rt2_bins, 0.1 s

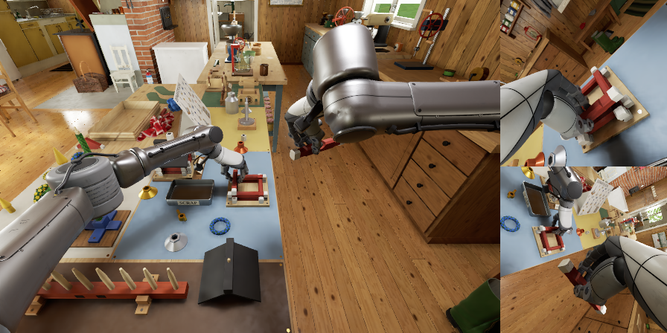R 580 -139 363, 13 -39 -91, 86 50 -9, 13, tips 16 36 134, 26 66 135, 6 64 135, -11 46 60. L 800 57 73, 22 -2 -97, -3 100 -3, 13, tips 16 -34 134, 26 -63 136, 7 -64 135, -11 -47 60. Base. Head 0 38. Camera 144 -1 645, 79 0 -62, 0 -100 0

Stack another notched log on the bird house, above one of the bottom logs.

0 128 128 128 128 128 128 255 128 128 128 128 128 128 128 128 128 128 128 128 128 128 127 126 126 128 255 128 128 128 128 128 128 128 128 128 128 128 128 128 128 128 128 128
